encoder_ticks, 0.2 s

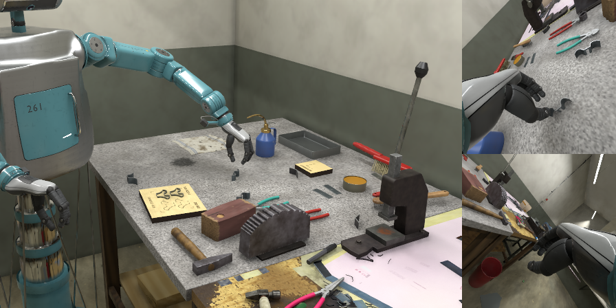R joints -3 51 -25 135 -7 -52 50, 425 -238 143, 47 1 -88, 87 19 46, 24, tips 15 27 125, 24 67 125, 7 66 125. L joints 28 76 -48 88 54 -35 37, 459 527 68, 0 0 -100, -97 -23 0, 25, tips 15 -27 124, 23 -66 125, 7 -66 125. Torso joints 410. Base. Camera 1326 -905 717, -50 79 -35, 84 54 2
2016,2630,1767,3583,1973,1460,2614,24,15,27,125,24,67,125,7,66,125,2371,2916,1501,3048,2664,1652,2472,25,15,-27,124,23,-66,125,7,-66,125,410,0,0,2048

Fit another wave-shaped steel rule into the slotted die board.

2016,2630,1767,3583,1974,1459,2614,23,15,27,125,24,66,125,7,65,125,2350,2893,1498,3048,2610,1662,2516,25,15,-26,124,23,-66,125,7,-66,125,410,0,0,2048
